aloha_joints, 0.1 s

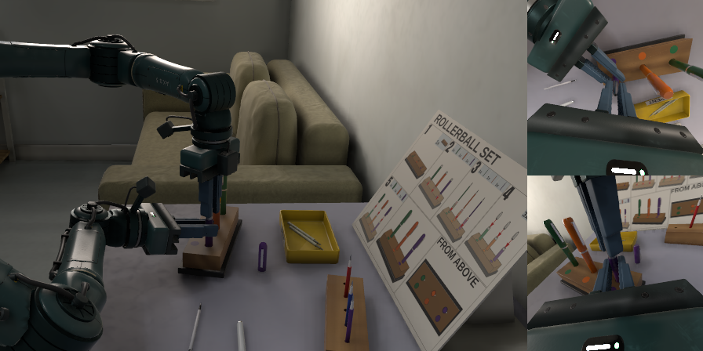R joints 50 15 -92 101 -30 -76 -90, 507 46 80, 96 19 -19, 20 -98 2, 13. L joints 85 17 -87 79 -95 91 16, 509 45 120, -1 1 -100, 72 70 0, 11. Torso joints 325. Base. Camera 369 -802 548, 25 89 -39, 97 -25 5
[1.487, 0.290, -1.517, 1.373, -1.651, 1.595, 0.279, 0.10, 0.867, 0.269, -1.601, 1.771, -0.530, -1.331, -1.564, 0.12, 0.325, 0.000, 0.000, 0.000]

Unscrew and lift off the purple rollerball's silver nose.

[1.478, 0.296, -1.504, 1.386, -1.665, 1.598, 0.774, 0.00, 0.868, 0.269, -1.600, 1.771, -0.523, -1.333, -1.571, 0.00, 0.325, 0.000, 0.000, 0.000]
